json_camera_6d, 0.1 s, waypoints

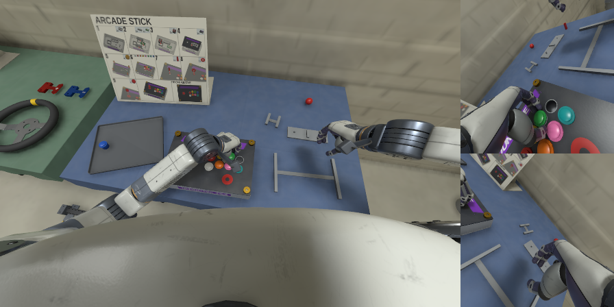R 320 -24 563, 0 47 88, -20 -86 46, 32, tips 15 23 124, 24 70 125, 6 71 125, -10 40 66, -21 39 59. L 1 8 643, 0 47 88, -62 69 -37, 32, tips 14 -24 124, 24 -71 125, 6 -72 125, -10 -42 56, -22 -42 51. Base. Head -3 62. Camera 647, 0 -47 -88
{"right": {"position": [0.320, -0.024, 0.563], "rotation": [-0.980, 0.177, -0.095, -0.200, -0.864, 0.462], "gripper": 0.032, "thumb": [0.015, 0.023, 0.124], "index": [0.024, 0.070, 0.125], "middle": [0.006, 0.071, 0.125], "ring": [-0.010, 0.040, 0.066], "little": [-0.021, 0.039, 0.059]}, "left": {"position": [0.001, 0.008, 0.643], "rotation": [0.782, 0.550, -0.295, -0.624, 0.689, -0.370], "gripper": 0.032, "thumb": [0.014, -0.024, 0.124], "index": [0.024, -0.071, 0.125], "middle": [0.006, -0.072, 0.125], "ring": [-0.010, -0.042, 0.056], "little": [-0.022, -0.042, 0.051]}, "base": [0.000, 0.000, 0.000], "head": [-0.050, 1.080]}

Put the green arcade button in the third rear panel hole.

{"right": {"position": [0.320, -0.024, 0.562], "rotation": [-0.978, 0.182, -0.099, -0.207, -0.863, 0.462], "gripper": 0.032, "thumb": [0.015, 0.023, 0.124], "index": [0.024, 0.070, 0.125], "middle": [0.006, 0.070, 0.125], "ring": [-0.010, 0.040, 0.066], "little": [-0.021, 0.039, 0.059]}, "left": {"position": [0.001, 0.007, 0.642], "rotation": [0.779, 0.552, -0.297, -0.627, 0.685, -0.370], "gripper": 0.036, "thumb": [0.015, -0.022, 0.124], "index": [0.023, -0.072, 0.125], "middle": [0.006, -0.072, 0.125], "ring": [-0.011, -0.042, 0.056], "little": [-0.022, -0.042, 0.051]}, "base": [0.000, 0.000, 0.000], "head": [-0.056, 1.079]}
